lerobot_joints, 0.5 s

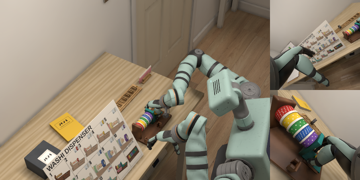R joints 114 56 -72 121 104 -124 145, 564 -85 35, 5 -2 -100, 97 -25 5, 29, tips 13 18 105, 20 59 105, 5 60 105. L joints 166 102 -77 114 165 -141 104, 405 301 316, 0 0 -100, -100 0 0, 81, tips 13 10 103, 18 -89 104, 3 -90 105. Torso joints 60. Base. Camera 183 1222 1533, 24 -67 -70, -95 -32 -1
{"right_j1.pos": 113.9, "right_j2.pos": 55.7, "right_j3.pos": -71.9, "right_j4.pos": 120.8, "right_j5.pos": 103.9, "right_j6.pos": -123.7, "right_j7.pos": 144.8, "right_grip.pos": 35, "right_thumb_x.pos": 12.6, "right_thumb_y.pos": 18.3, "right_thumb_z.pos": 104.6, "right_index_x.pos": 20.1, "right_index_y.pos": 59.3, "right_index_z.pos": 105.4, "right_middle_x.pos": 5.2, "right_middle_y.pos": 59.7, "right_middle_z.pos": 105.1, "left_j1.pos": 166.3, "left_j2.pos": 102.3, "left_j3.pos": -77.2, "left_j4.pos": 114.1, "left_j5.pos": 164.8, "left_j6.pos": -140.9, "left_j7.pos": 104.4, "left_grip.pos": 100, "left_thumb_x.pos": 12.7, "left_thumb_y.pos": 10.4, "left_thumb_z.pos": 103.3, "left_index_x.pos": 17.8, "left_index_y.pos": -89.1, "left_index_z.pos": 104.3, "left_middle_x.pos": 3.4, "left_middle_y.pos": -89.6, "left_middle_z.pos": 105.2, "t1.pos": 59.6, "forward.pos": 0.0, "left.pos": 0.0, "turn_left.pos": 0.0}

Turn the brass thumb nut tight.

{"right_j1.pos": 110.0, "right_j2.pos": 63.5, "right_j3.pos": -68.9, "right_j4.pos": 126.1, "right_j5.pos": 102.5, "right_j6.pos": -121.8, "right_j7.pos": 141.0, "right_grip.pos": 33, "right_thumb_x.pos": 12.9, "right_thumb_y.pos": 19.1, "right_thumb_z.pos": 104.4, "right_index_x.pos": 19.8, "right_index_y.pos": 59.7, "right_index_z.pos": 105.0, "right_middle_x.pos": 5.1, "right_middle_y.pos": 58.5, "right_middle_z.pos": 105.4, "left_j1.pos": 166.1, "left_j2.pos": 102.5, "left_j3.pos": -77.1, "left_j4.pos": 114.2, "left_j5.pos": 164.7, "left_j6.pos": -140.6, "left_j7.pos": 104.1, "left_grip.pos": 100, "left_thumb_x.pos": 12.7, "left_thumb_y.pos": 10.4, "left_thumb_z.pos": 103.3, "left_index_x.pos": 17.8, "left_index_y.pos": -89.1, "left_index_z.pos": 104.3, "left_middle_x.pos": 3.4, "left_middle_y.pos": -89.5, "left_middle_z.pos": 105.2, "t1.pos": 60.1, "forward.pos": -0.1, "left.pos": 0.0, "turn_left.pos": 0.0}
